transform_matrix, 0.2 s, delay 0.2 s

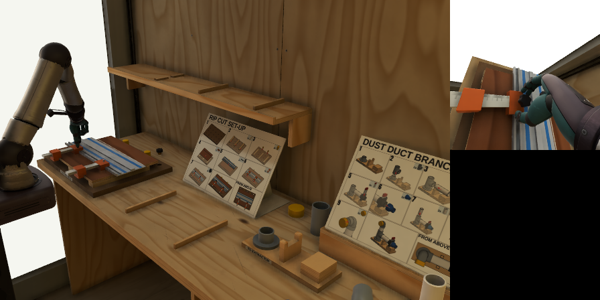R 434 385 97, 0 -2 -100, 43 90 -2, 45, tips 15 17 124, 24 77 126, 7 77 125, -10 40 66, -22 39 59. Base. Camera -327 -1466 811, 62 69 -37, 75 -67 -1
matrix: -0.901 0.434 -0.004 0.434 0.434 0.901 -0.018 0.385 -0.004 -0.018 -1.000 0.097; gripper: 0.045; thumb: 0.015 0.017 0.124; index: 0.024 0.077 0.126; middle: 0.007 0.077 0.125; ring: -0.010 0.040 0.066; little: -0.022 0.039 0.059
base: 0.000 0.000 0.000

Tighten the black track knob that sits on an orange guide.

matrix: -0.900 -0.435 -0.005 0.440 -0.435 0.900 0.002 0.386 0.004 0.004 -1.000 0.103; gripper: 0.044; ring: -0.010 0.040 0.065
